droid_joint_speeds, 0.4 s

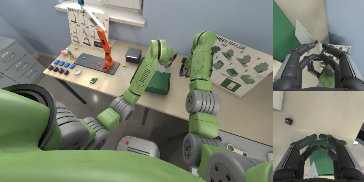R joints -1 22 61 27 126 140 -55, 617 -190 152, 0 0 -100, -100 -4 0, 4, tips 18 -11 147, 18 10 146, -18 10 146, -18 -10 147. L joints -25 8 46 77 150 105 -36, 632 -69 243, 62 -34 -71, 62 -35 70, 17, tips 18 16 147, 18 -16 147, -18 -16 146, -18 16 146. Torso joints 637. Base. Camera 99 15 726, 48 12 -87, 24 -97 0

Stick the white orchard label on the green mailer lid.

[0.00, 0.00, 0.00, 0.00, 0.00, 0.00, 0.00, 0.97, 0.000, 0.000, 0.000, 0.000, 0.000, 0.000, 0.000, 0.000, 0.000, 0.000, 0.000, 0.000, 0.00, 0.03, -0.04, -0.03, 0.02, -0.05, 0.02, 0.87, 0.000, 0.000, 0.000, 0.000, 0.000, 0.000, 0.000, 0.000, 0.000, 0.000, 0.000, 0.000, 0.000, 0.000, 0.000, 0.000]
